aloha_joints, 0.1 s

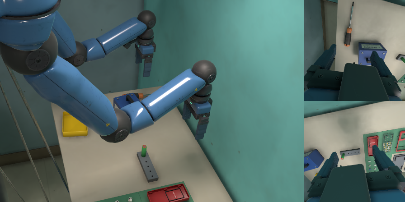R joints -13 28 86 0 -113 12, 577 -105 236, 1 0 -100, 1 -100 0, 94. L joints 14 21 89 0 -110 -13, 543 327 196, 0 0 -100, 1 -100 0, 94. Torso joints 808. Base. Camera 67 -898 1076, 31 71 -63, 94 -34 9
[0.236, 0.365, 1.555, 0.000, -1.920, -0.227, 1.00, -0.218, 0.482, 1.498, 0.000, -1.974, 0.212, 1.00, 0.808, 0.000, 0.000, 0.000]

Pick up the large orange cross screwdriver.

[0.240, 0.364, 1.539, 0.000, -1.904, -0.090, 0.59, -0.273, 0.453, 1.531, -0.004, -1.944, 0.138, 0.59, 0.808, 0.000, 0.000, 0.000]
